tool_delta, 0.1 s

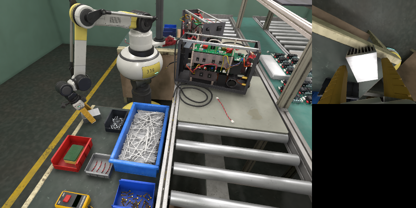R -409 807 875, 34 93 17, -46 0 89, 101. Camera 824, 0 63 78, 100 0 0

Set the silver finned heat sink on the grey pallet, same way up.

R500500499500500500460
